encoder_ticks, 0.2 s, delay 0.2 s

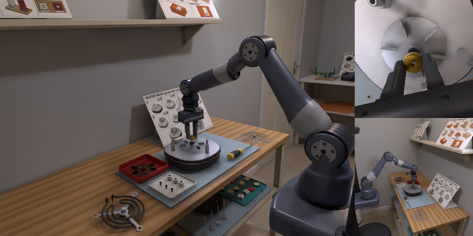R joints 0 47 65 0 68 -167, 608 5 131, 1 0 -100, 22 98 0, 28. Torso joints 539. Base. Camera -108 803 571, 67 -67 -31, -72 -69 -5
2042,2578,2787,2047,2823,148,28,539,0,0,2048

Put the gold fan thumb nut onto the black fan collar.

2042,2585,2793,2047,2810,149,0,539,0,0,2048
